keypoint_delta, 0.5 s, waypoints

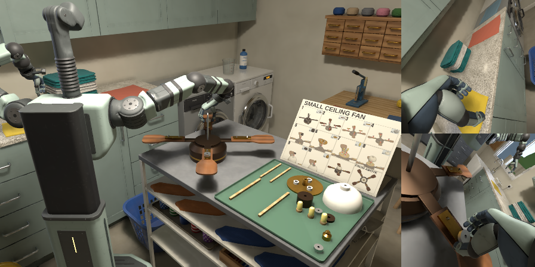R 32 595 1461, 1 100 1, -100 1 -6, 34, tips 12 16 104, 18 63 105, 3 62 105, -11 63 102. L -797 429 1438, 0 100 1, 15 0 -99, 48, tips 13 -9 104, 17 -70 106, 4 -70 105, -10 -71 103. Base. Camera 712, -1 42 91, 100 1 0

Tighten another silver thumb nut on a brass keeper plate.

R501500504485500527513500474t500500500i500500500m500500500r500500500 L499501502501500495500500504t500500500i501500499m500499501r500500500 B500500500
